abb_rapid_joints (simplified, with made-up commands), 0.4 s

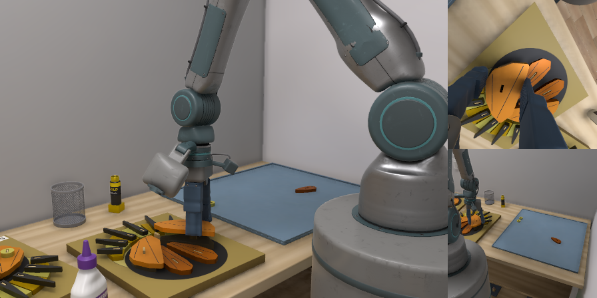R joints -36 31 130 16 22 -28, 339 255 67, -9 7 -99, -75 65 11, 62. Torso joints 281. Base. Camera -544 662 472, 86 -46 -24, -47 -88 0
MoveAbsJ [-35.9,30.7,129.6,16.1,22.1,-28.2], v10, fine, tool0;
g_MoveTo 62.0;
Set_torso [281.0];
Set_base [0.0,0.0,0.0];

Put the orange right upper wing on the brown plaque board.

MoveAbsJ [-36.0,30.9,129.8,16.7,21.4,-28.6], v10, fine, tool0;
g_MoveTo 53.6;
Set_base [0.1,0.1,0.0];
